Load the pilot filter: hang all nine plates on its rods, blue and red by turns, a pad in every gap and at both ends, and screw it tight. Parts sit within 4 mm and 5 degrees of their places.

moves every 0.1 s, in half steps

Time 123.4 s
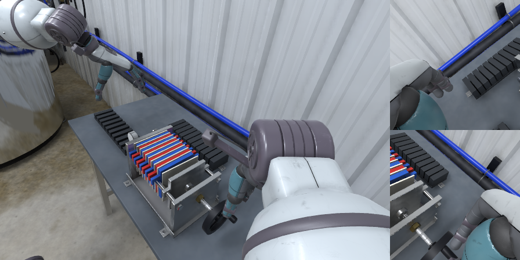C536 R531601320477597488548522585007t521539653i523577655m509555592e520556191 L443591424502600501417502445119t521520648i530364650m505364651e311553447

R532540464489534504500
R527540469489532504500
R522532474490526502500
R515526479492520501500
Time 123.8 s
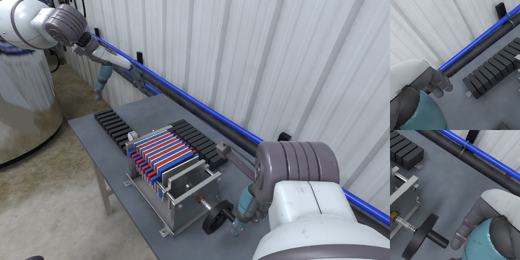C536 R537610312470595487567531568007t521539653i523577655m509555592e519560188 L443591424502600501417502445119t521520648i530364650m505364651e311553448

R510518486494514501500
R505508495
R502502500
hold
hold
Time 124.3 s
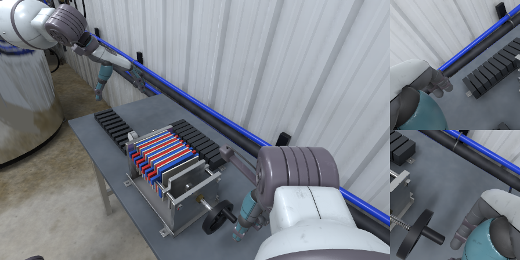C536 R538611311469594486570532564007t521539653i523577655m509555592e519560188 L443591424502600501417502445119t521520648i530364650m505364651e311553448

R493520509498500502500
R489536518499500504500
R481530530
R473512533t500502500i500497500
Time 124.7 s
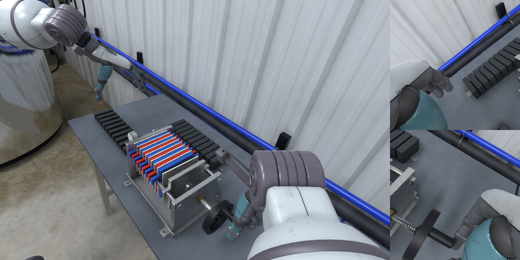C536 R535616315467593485569534564007t521539653i523577655m509555592e521560191 L443591424502600501417502445119t521520648i530364650m505364651e311553448

R472504529t501506500i501493500e512488524
R479504522i501493500e509486519
R488504514t500505500i501493500e506492511
Rt500505500i501493500e503500506
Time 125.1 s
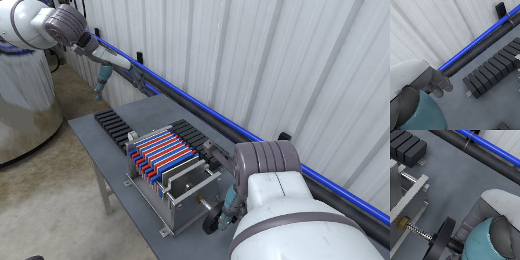C536 R531617320468594485569534564000t522544653i524570656m509555592e523558195 L443591424502600501417502445119t521520648i530364650m505364651e311553448

R496504503t500505500
R498504502t500505500i501497499
R505502507t500504498i501492497
R515504516t502515494i503483494m500499498
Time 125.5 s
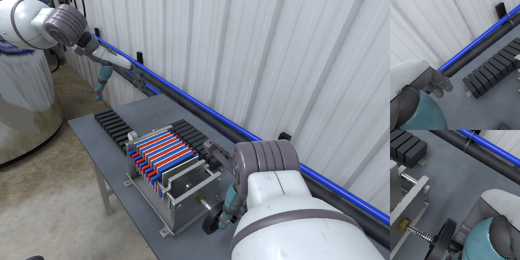C536 R532618321468593485569534564000t521545654i525566655m509555592e524558196 L443591424502600501417502445119t521520648i530364650m505364651e312553448

R532516531t503526490i504477491m500499496
R544532541502500502500t503529489i504478491
R537558538507500505500t503527490m500500496
R522578525509500507500i504482492m500500496e508516513
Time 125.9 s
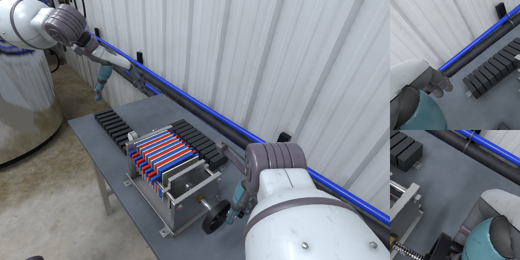C536 R538624328466593487568534564000t521546653i526560654m509555587e527559202 L443591424502600501417502445119t521520648i530364650m505364651e311553448

R496584499512500508500t503528489i503482492m500500497
R469576475512500508500t504529489i504481492m500500496
R446552456511500506500i504479491m500500497
R429524443509500505500t503525491i504476490m500500498
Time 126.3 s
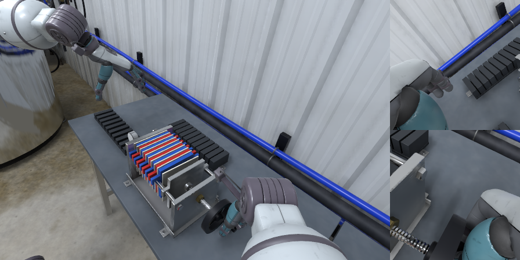C536 R533640325460592492566534567000t521550652i525564655m509557580e525565197 L443591425502600501417502445119t521520648i530364650m505364651e311554448

R427482439t504523491i505475489m500499498
R436446446502502498500
R458420467497502494500
R484412487493500493500e499476496
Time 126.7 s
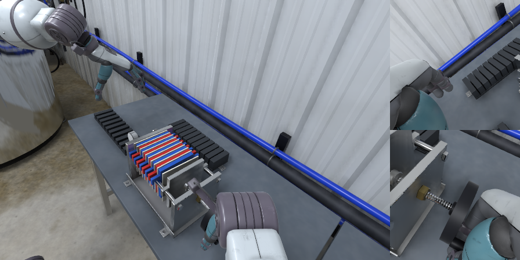C536 R521634315461592494567533567000t521550653i525564655m509557578e517566185 L443591424502600501417502445119t521520648i530364650m505364651e311554448

R510424512490500491500
R529432530490500491500i505473489
R536454534493500493500
R534476533497500494500t503520492i505472488
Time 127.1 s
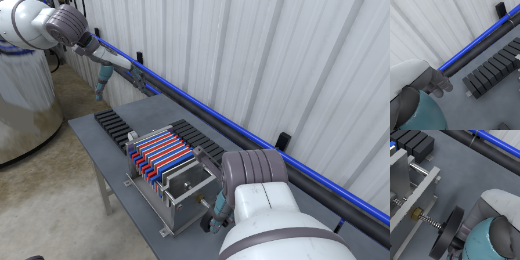C536 R525620318465593486568535564000t521552652i525567656m509556578e522560194 L443591424501600501417502445119t521520648i530364650m505364651e312553448

R522484521t503521491
R510488509t503522491
hold
Ri504475489
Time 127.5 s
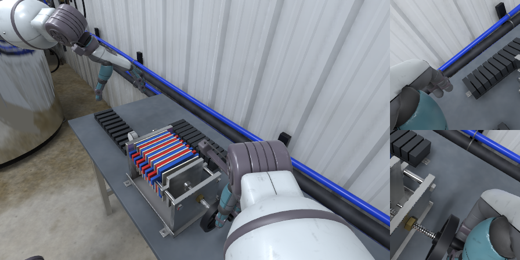C536 R529619321467593485569535564000t521551652i526565655m509556578e524559196 L443591424502600501417502445119t521520648i530364650m505364651e312553448

R505492503t504523491
R512492512500500498500
R522496521
R536510532502500500500e513490530
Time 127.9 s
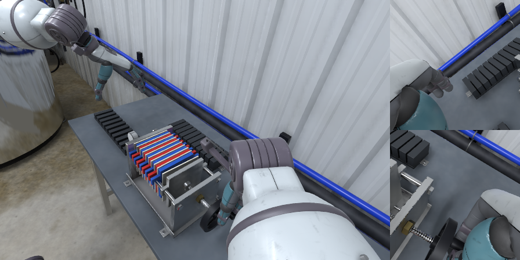C536 R531618323467593485569534564000t521551652i525565655m509556578e525559199 L443591424502600501417502445119t521520648i530364650m505364651e311553448

R545528541504498501500
R541552538507498503500
R524576524509500507500
R498582502512500508500
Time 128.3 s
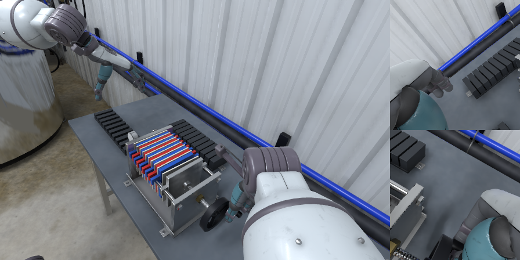C536 R537626330466593487568534565000t521550652i525565655m509556578e528561204 L443591424502600501417502445119t521520648i530364650m505364651e312554448

R474576480512500508500
R451556460510500509500e473518448
R434528444507500507500t504524490
R427486441504500501500
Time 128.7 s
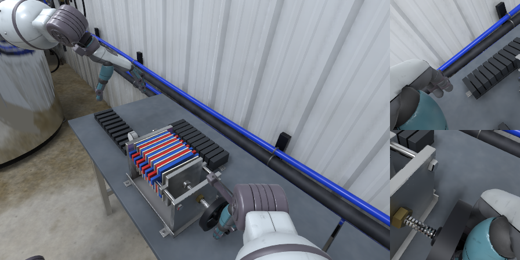C536 R531640325460591493566534567000t521552652i525565655m509557578e523565194 L443591425501600501417502445119t521520648i530364650m505364651e311554448

R434450446500500498500
R456424465495500495500t505522491
R482414487493500493500
R508422511491500493500
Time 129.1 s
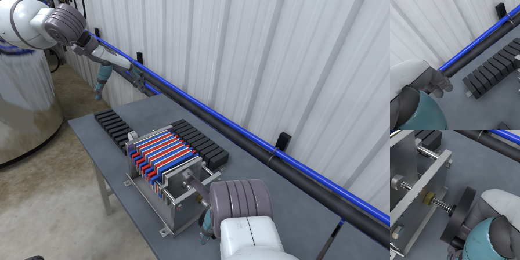C536 R519627316463592491567533566000t521553652i525566655m509557578e518564187 L443591424502600501417502445119t521520648i530364650m505364651e311554447

R529430528490500491500e526468548
R548450545492500491500e535468563
R560476557495500495500t503520492i505472488e536472569
R565512558500500498500
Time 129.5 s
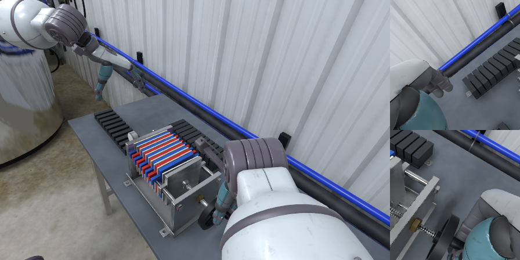C536 R528618324466593485569535564000t521552652i525566655m509556578e525558199 L443591424502600501417502445119t521520648i530364650m505364651e312553448

R560546555504500501500
R539574536509500505500t504522491
R515584514511500506500t504523491i504474489
R486580490511500506500e489528473
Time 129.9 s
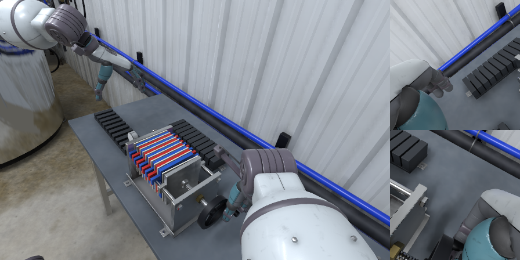C536 R536631331464592489568534565000t521549653i526563655m509556578e528562205 L443591424502600501417502445119t521520648i530364650m505364651e312554448

R462570470512500508500i504477490e478524453
R439544451509500507500t504524490e467520437
R425510440507500503500e459514426
R427468441i505474489
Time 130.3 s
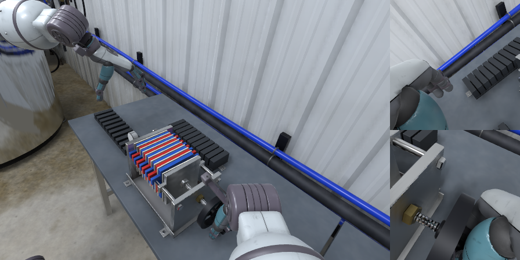C536 R526641323460591494566534567000t520552652i525566655m509557578e523566194 L443591425501600501417502445119t521520648i530364650m505364651e311553448

R441436451499500496500t505521491
R467418475495500493500
R493414497491500493500
R517426519489500494500
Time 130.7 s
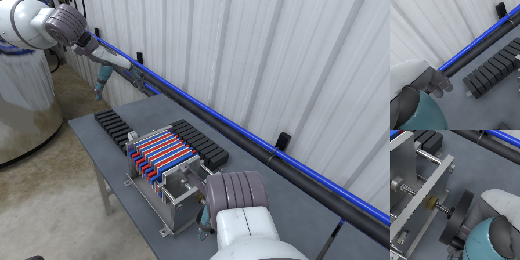C536 R519625318463593490568533566000t520553651i525566656m509557578e520564189 L443591424502600501417502445119t521520648i530364650m505364651e311553447

R537438536490500491500t504520492i505472488e532466555 Le502500500
R553460550495500493500e533466563
R563490560
R561528559
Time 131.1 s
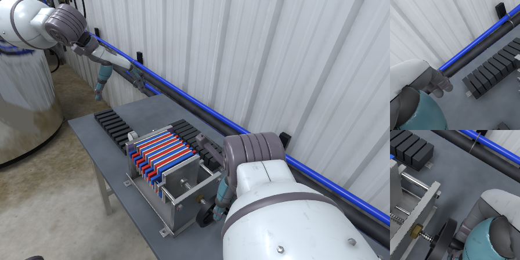C536 R529618327467593485569535564000t520552652i526566655m509556578e527558202 L443591424502600501417502445119t521520648i530364650m505364651e312553448

R551560548506498501500i504473488
R527578526511500506500t504523491i504474489
R501584504512500508500e496530487
R474576480512500508500e483528462
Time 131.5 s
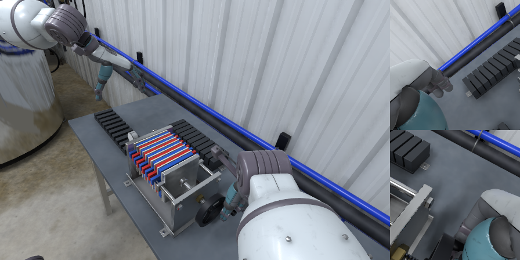C536 R534632333463592490567534565000t520550652i526564655m509556578e529563206 L443591424502600501417502445119t521520648i530364650m505364651e312553448

R451562460511500506500t504525490i504477490e472526444
R432528445507500505500e466514431
R423490438505500503500t505523491e459510428 Le502502500
R432452447502500500500i505474489e463502439
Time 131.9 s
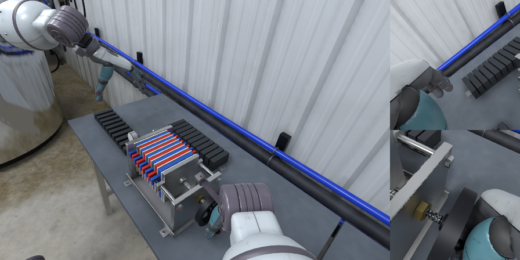C536 R522640323459591494566534567000t520553652i525566655m509556578e523567194 L443592424501600501417501445119t521520648i530364650m505364651e311554448

R453426461497500494500t505521492e477482461
R481416485493500493500
R503418508490498491500
R527430528490498491500
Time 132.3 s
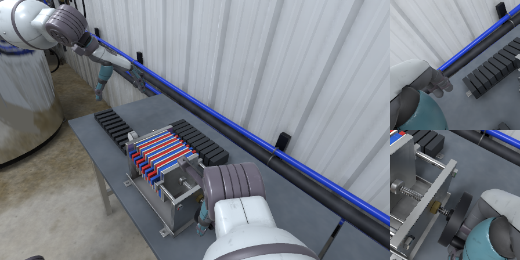C536 R517626319463592490568534566000t520553652i525566656m509557578e521563192 L443591424502600501417502445119t521520648i530364650m505364651e311554448

R546446545493500493500i505472488
R560476557497500494500
R565508562499500496500e531486562
R556542553504500501500t505521491
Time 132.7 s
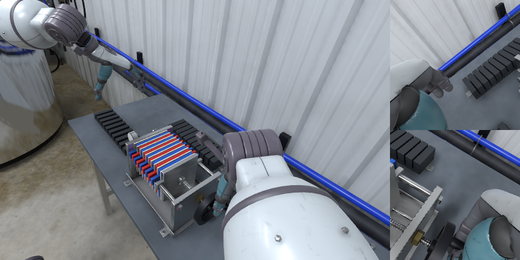C536 R529619330467593485569535564000t520552652i526566655m509556578e528559205 L443591424502600501417502445119t521520648i530364650m505364651e312553448

R541570540507500505500i504473489
R515584516509500507500t505523491i504474489
R489582494511500506500
R462568470512500508500i504478490e479522451
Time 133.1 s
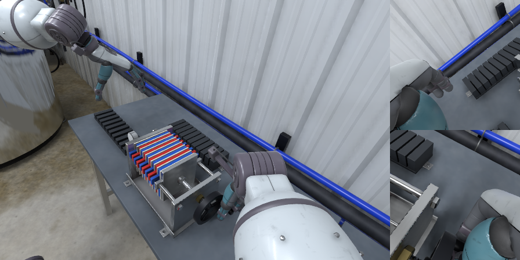C536 R533632334463592489568534565000t520549652i526563655m509556578e529564206 L443591424502600501417502445119t521520648i530364650m505364651e311553447

R443544453510500509500t505525490 Le498500500
R441514453507500505500i504476490e469510436
R453490461i505474489
R472486478t505519492i505471488
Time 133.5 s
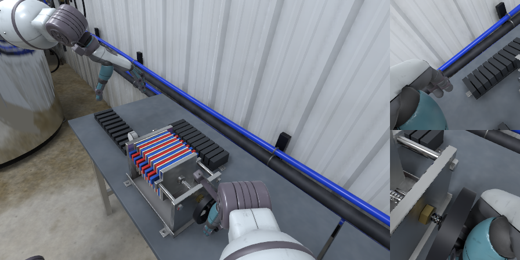C536 R523640327459591494566534567000t520554651i525568656m509556578e524567196 L443591424502600501417502445119t521520648i530364650m505364651e311554448

R489488494
hold
hold
hold
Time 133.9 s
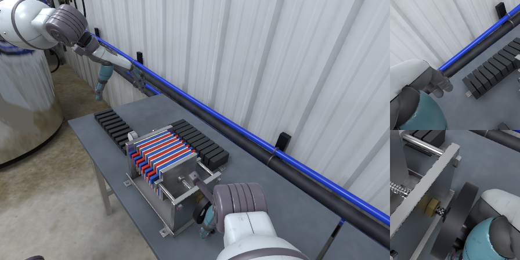C536 R521640325459591494566534567000t520553651i525567656m509556578e523567195 L443591424501600501417502445119t521520648i530364650m505364651e312553448

R498490498
R493486495
R491484493
R491484493
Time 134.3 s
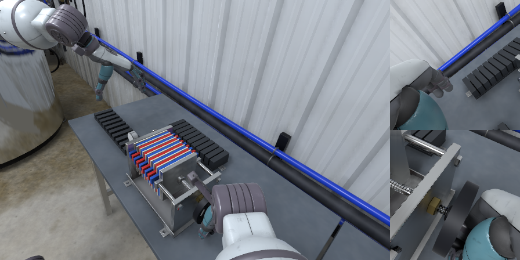C536 R520639324459591494566534567000t520553651i525567656m509556578e523567194 L443591424501600501417502445119t521520648i530364650m505364651e311553448

R493484495
R493486495
R493484495502498498500
R498498498500500500500
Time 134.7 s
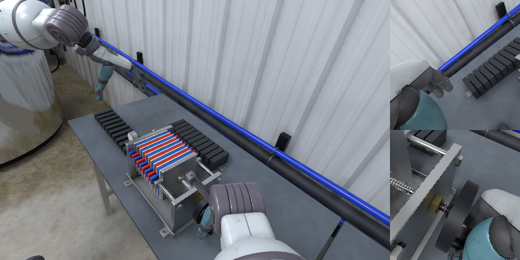C536 R519638323459591494566535567000t520554651i525568656m509556578e522567193 L443591425501600501417502445119t521520648i530364650m505364651e311553448

R500496500502500498500t504519492
hold
hold
hold
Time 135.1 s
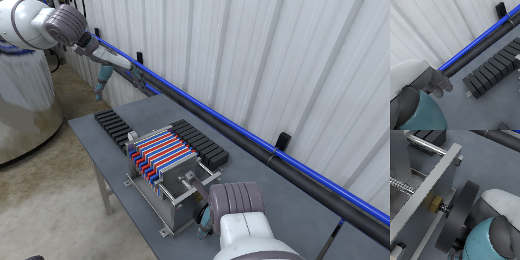C536 R519638323459591494566534567000t520553651i525567656m509556578e523567193 L443591424502600501417502445119t521520648i530364650m505364651e311553448

hold
R500494500t504519493i505473489
Rt502509497i502486496
R502492500t501500500i501500500
R504490497t500499500
R507488493i500499500
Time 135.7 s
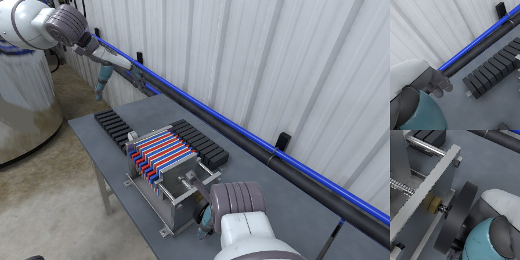C536 R519638323459591494566534567000t521551652i525570657m509556578e522567193 L443591424502600501417502445119t521520648i530364650m505364651e311553448

R513488484t500500499i500499499
R522492472t500500499i500499499
R532492460502500500500t500496499i500503498m500500502
R539486453t500488501i498512499m500499507
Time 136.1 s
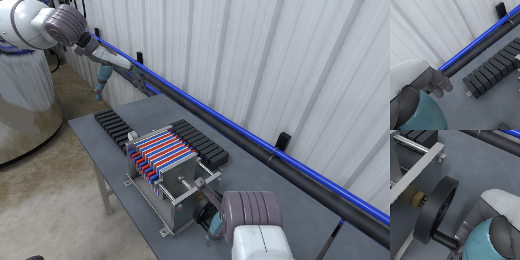C536 R525635317460591495566533567000t520548651i525572655m509556580e519567188 L443591424502600501417502445119t521520648i530364650m505364651e311553447

R535460457t501484502i498514498m500498509
R529434467t501485501i498510499m500500506
R519416479t501487501i499507500m500502505
R510414488t500489501i499506501m500500503
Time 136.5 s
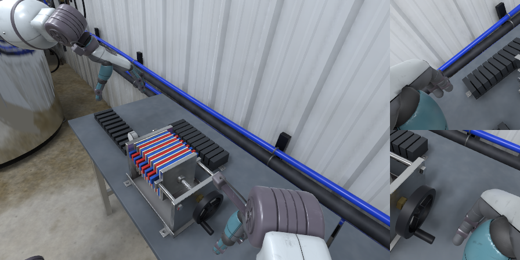C536 R530620310460592496566532567022t521529653i522587654m509556588e514567181 L443591424502600501417502445119t521520648i530364650m505364651e311553448

R505426495t500494500m499500503
R504446497t500498500m499500502
R502470500m500500502
hold
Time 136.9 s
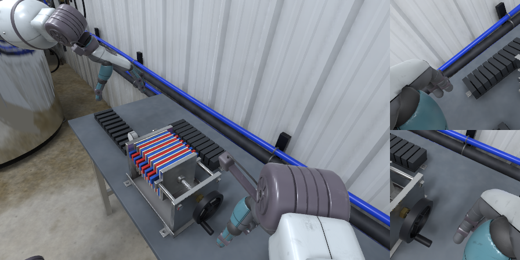C536 R531611310460591495566533567027t521526653i522590655m509555591e514565181 L443591424502600501417502445119t521520648i530364650m505364651e311553448

Rm500499502
hold
hold
hold
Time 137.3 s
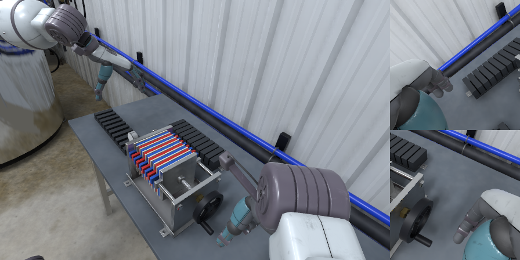C536 R531611310460591495566533567026t521526653i522590655m508554593e514565181 L443591424502600501417502445119t521520648i530364650m505364651e311553448

hold
hold
hold
hold
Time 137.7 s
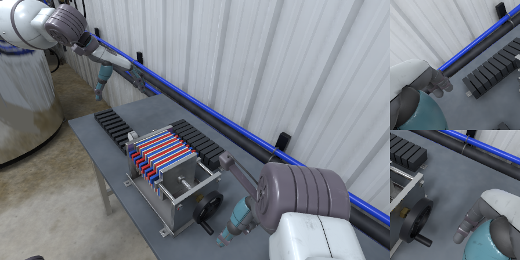C536 R531611310460591495566533567026t521526653i522590655m508554593e514565181 L443591424502600501417502445119t521520648i530364650m505364651e311553448

done
